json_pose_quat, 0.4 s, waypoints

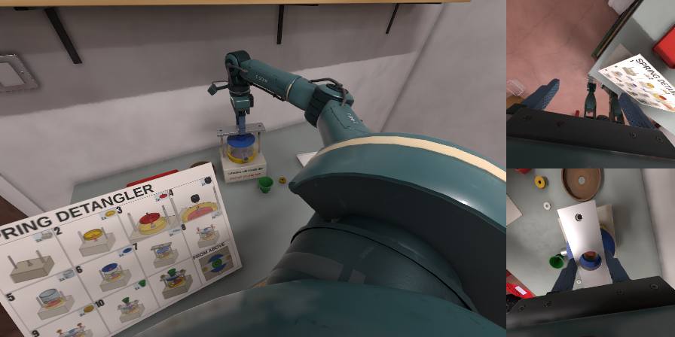R 508 -522 203, 0 1 -100, 79 -61 0, 51. L 464 230 390, 0 0 -100, 0 -100 0, 110. Base. Head -51 41. Camera 82 -66 551, 47 -58 -66, -78 -63 0
{"right": {"position": [0.508, -0.522, 0.203], "rotation": [0.003, -0.898, -0.440, -0.003], "gripper": 0.051}, "left": {"position": [0.464, 0.230, 0.390], "rotation": [0.000, 1.000, 0.000, 0.000], "gripper": 0.110}, "base": [0.000, 0.000, 0.000], "head": [-0.893, 0.724]}

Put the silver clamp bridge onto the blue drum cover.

{"right": {"position": [0.508, -0.522, 0.196], "rotation": [0.002, -0.898, -0.440, -0.003], "gripper": 0.046}, "head": [-0.890, 0.722]}
